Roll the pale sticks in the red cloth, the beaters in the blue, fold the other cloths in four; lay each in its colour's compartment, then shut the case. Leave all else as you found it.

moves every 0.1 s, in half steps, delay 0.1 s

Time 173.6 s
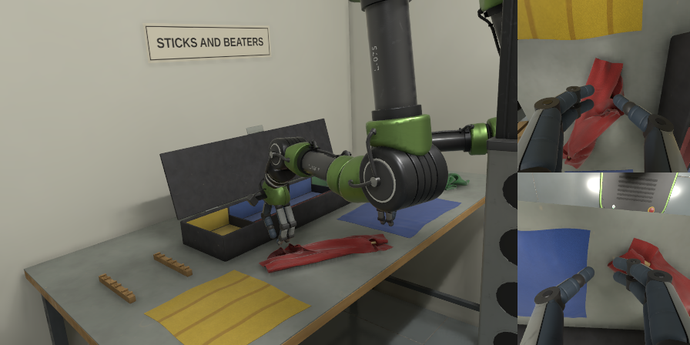C514 R591610526495600505440501420026t500478646i512521647m488521647e664541484 L509605496500600499446500584027t500522646i512478647m488479647e558546405

R494506481499508499500t500506500i500494500m500494500
R488512468497514500500t500506500i500494500m500494500
R484516458496518498500t500506499i500494499m500494499
R480518451496520498500t500507497i500494498m500494498
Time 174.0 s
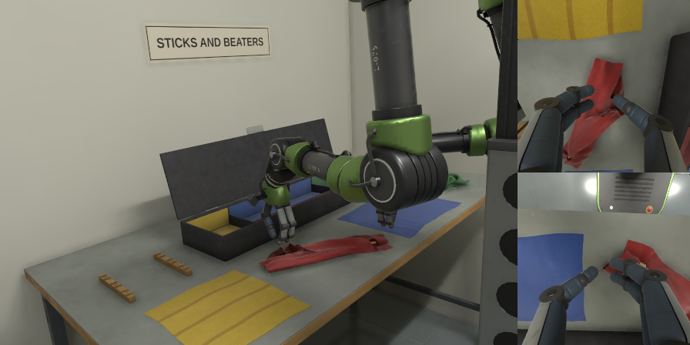C514 R589611523495600505436501423015t500484646i512516647m488515647e663541486 L509605496500600499446500584027t500522646i512478647m488479647e558546405

R480518451496520498500t500502500i500497500m500498500
R482518452496520498500t500505499i500496499m500496499
R484520461496516498500t500509497i500493498m500493498
R490522471495512497500t500499500i500500501m500501500
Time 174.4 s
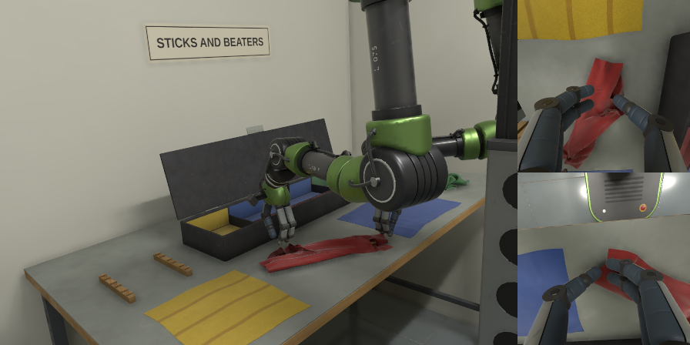C514 R586615514497600503426500432002t500491644i512510646m488509646e659543491 L509605496500600499446500584027t500522646i512478647m488479647e558546405

R494522484i500502501
R499520493t500494502
R500518497497500497500m500502501
R500516500t500499501
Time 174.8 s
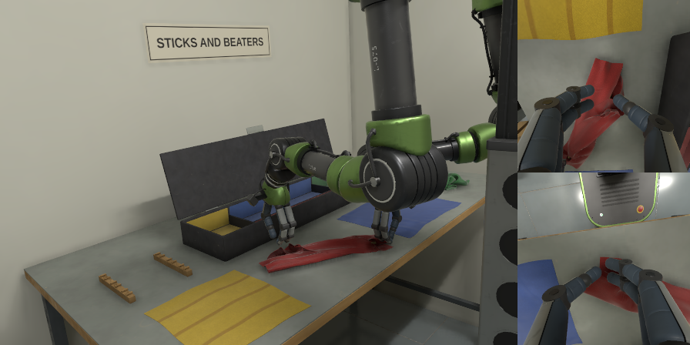C514 R585618512498600501425500434007t500488645i512511647m488512646e656544492 L509605496500600499446500584027t500522646i512478647m488479647e558546405

R500516500
R500514500499500499500
R501512499
hold
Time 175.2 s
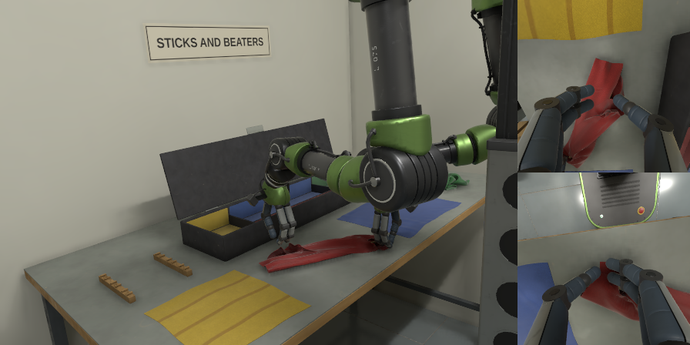C514 R585621512500600500425500434008t500487646i512512647m488512647e655544492 L509605496500600499446500584027t500522646i512478647m488479647e558546405

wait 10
R501500499
Rt500499500
hold
hold
hold
hold
hold
hold
hold
R501502501
R500504503
R498504513500496500500t500501500
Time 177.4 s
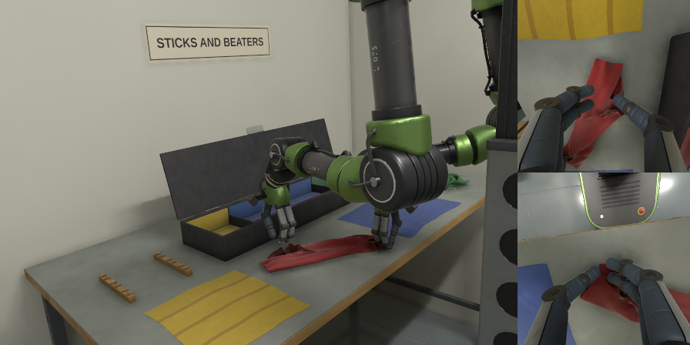C514 R585622512500600500425500434008t500486645i512512647m488512647e655544492 L509605496500600499446500584027t500522646i512478647m488479647e558546405

R494502521500492500500
R491502529500488500500
R490502531500488500500t500499500
R490502531500488500500
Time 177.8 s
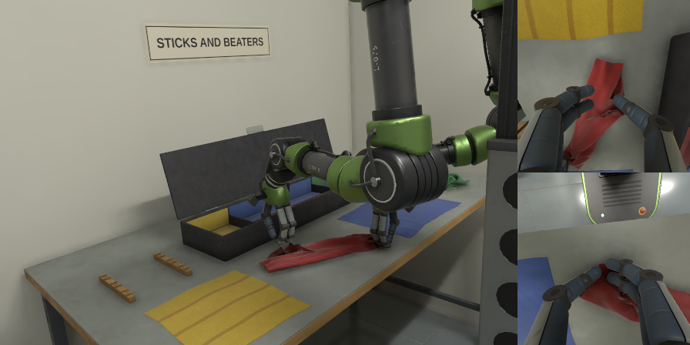C514 R584622515500600500428500431006t500488645i512512647m488512646e653544490 L509605496500600500446500584027t500522646i512478647m488479647e558546405

R488502529500488500500i500501500
R487502530500488500500t500499501
R487502530501488501500t500499501
R487502530501488501500m500501501
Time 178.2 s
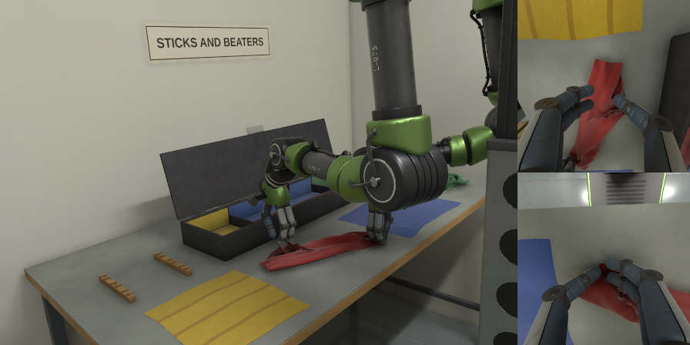C514 R582622520500600500432500427007t500487645i512512646m488511646e652545490 L509605496500600500446500584027t500522646i512478647m488479647e558546405

R487502530500486500500t500498501
R486502529500486500500m500501501
R486504529500488500500
R484504527501488501500m500502501
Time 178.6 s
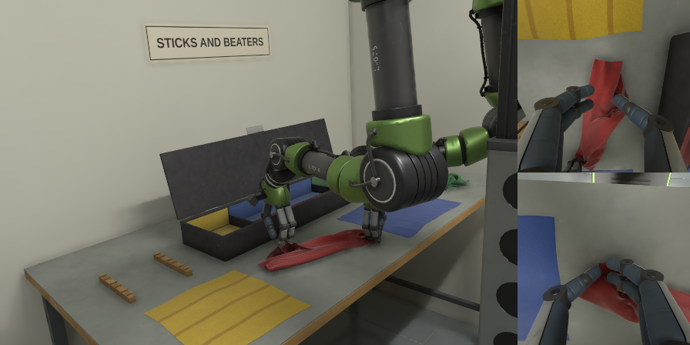C514 R580622525500600499438500422007t500488645i512512647m488511647e650545489 L509605496500600500446500584027t500522646i512478647m488479647e558546405

R483504529501488501500t500497501
R483504529501486501500
R484504527500488500500
R486504523500490500500
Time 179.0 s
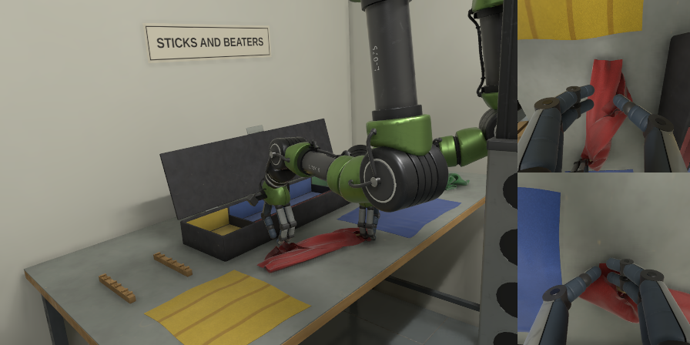C514 R577622529500600500444500417007t500487645i512512647m488512647e647545489 L509605496500600500446500584027t500522646i512478647m488479647e558546405

R488504519500492500500t500497501
hold
hold
R500504503
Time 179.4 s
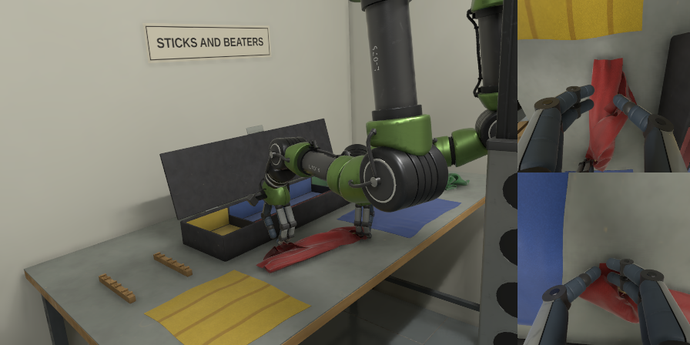C514 R575622533500600499448499415008t500487645i512512647m488512647e645546489 L509605496500600500446500584027t500522646i512478647m488479647e558546405

Rt500497501m500502500
hold
hold
Rm500502501
hold
hold
hold
Rt500496501m500501501
hold
hold
Rt500497502
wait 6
Rt500497501
hold
hold
Rm500500501
Rm500500501
Rm500500501
Rm500501500
Rt500497500m500501500
hold
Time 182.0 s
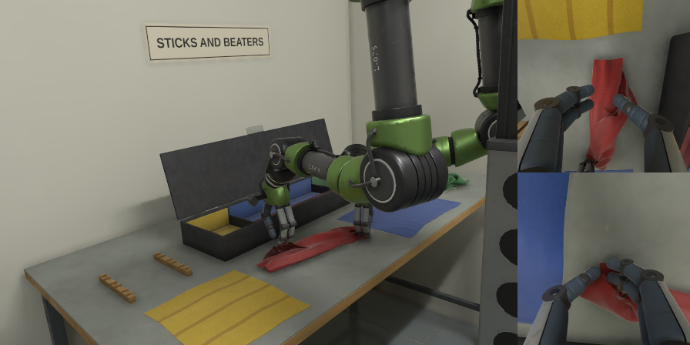C514 R575622533500600500448499414009t500486645i512512647m488512646e645546489 L509605496500600500446500584027t500522646i512478647m488479647e558546405

hold
Rt500498501
Rt500497501
Rt500502499i500497499m500498499
Rt500506498i500495498m500495498
Rt500507497i500494498m500494498
hold
Rt500503499
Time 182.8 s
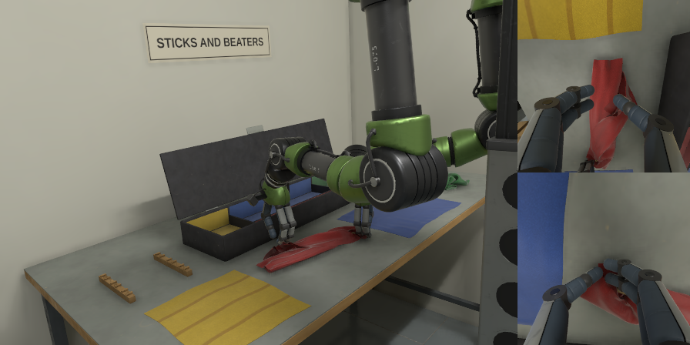C514 R575622533500600499448499414000t500491643i512508645m488508645e645546489 L509605496500600499446500584027t500522646i512478647m488479647e558546405

Rt500500501i500500501m500500501
Rt500499501
Rt500498501i500501501
Rm500501501
Rt500498501i500502501 L503504500
L505512503500498500500
Rt500498501m500502501 L508524506501496501500
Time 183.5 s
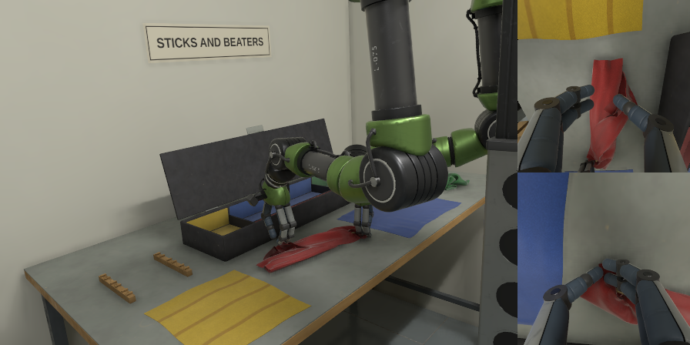C514 R575622533500600499448499414000t500490644i512507646m488507645e645546489 L510605496500600499446501584027t500522646i512478647m488479647e558546405

L509536508501494501500
L511542509501492501500
Ri500502501 L511544509500492500500
L508538506
